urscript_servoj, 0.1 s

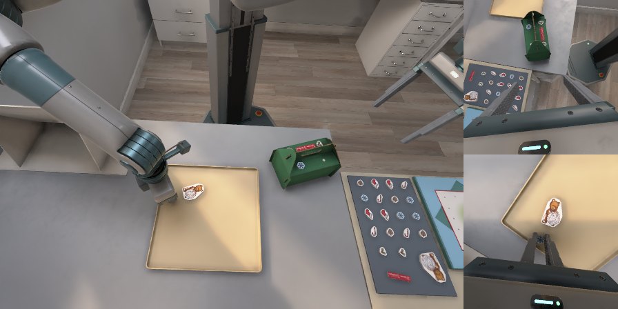R joints 83 73 -117 107 -103 59 -57, 465 -492 17, 0 1 -100, 100 7 0, 20. L joints 71 44 -73 104 94 -78 -42, 581 138 191, -7 -42 -91, -99 16 0, 120. Torso joints 767. Base. Camera 726 -437 644, -43 24 -87, 42 91 4
servoj([1.4464, 1.2802, -2.0370, 1.8654, -1.7957, 1.0235, -0.9868]) # right
rq_move(215) # right
servoj([1.2469, 0.7605, -1.2773, 1.8126, 1.6475, -1.3621, -0.7356]) # left
rq_move(17) # left
set_torso([0.767])
set_base([0.000, 0.000, 0.0000])

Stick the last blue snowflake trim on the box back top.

servoj([1.4734, 1.2933, -2.0227, 1.8944, -1.7850, 1.0637, -0.9722]) # right
rq_move(223) # right
servoj([1.2468, 0.7610, -1.2773, 1.8134, 1.6473, -1.3619, -0.7354]) # left
set_base([0.000, 0.000, 0.0002])
